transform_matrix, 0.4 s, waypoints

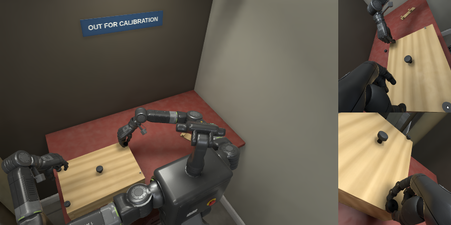R 469 120 960, 0 -1 -100, 9 100 -1, 3, tips 2 34 124, 27 59 125, 7 45 70, -10 43 61, -21 41 56. L 337 479 1102, 0 0 -100, -41 91 0, 28, tips 15 -17 124, 15 -77 126, 7 -43 74, -10 -40 66, -22 -39 60. Base. Camera -318 369 2026, 59 -41 -69, -49 -87 9
right matrix: -0.996 0.094 0.001 0.469 0.094 0.996 -0.005 0.120 -0.002 -0.005 -1.000 0.960; gripper: 0.003; thumb: 0.002 0.034 0.124; index: 0.027 0.059 0.125; middle: 0.007 0.045 0.070; ring: -0.010 0.043 0.061; little: -0.021 0.041 0.056
left matrix: -0.911 -0.412 -0.004 0.337 -0.412 0.911 0.002 0.479 0.003 0.003 -1.000 1.102; gripper: 0.028; thumb: 0.015 -0.017 0.124; index: 0.015 -0.077 0.126; middle: 0.007 -0.043 0.074; ring: -0.010 -0.040 0.066; little: -0.022 -0.039 0.060
base: 0.000 0.000 0.000

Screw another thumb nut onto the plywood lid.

right matrix: -0.996 0.094 0.002 0.470 0.094 0.996 0.003 0.119 -0.001 0.004 -1.000 0.961; gripper: 0.000; thumb: 0.018 0.041 0.120; index: 0.018 0.051 0.121; middle: 0.007 0.044 0.070; little: -0.021 0.041 0.055
left matrix: -0.911 -0.412 -0.004 0.337 -0.412 0.911 0.001 0.479 0.003 0.003 -1.000 1.102; gripper: 0.029; thumb: 0.016 -0.017 0.124; ring: -0.010 -0.039 0.065; little: -0.021 -0.039 0.060
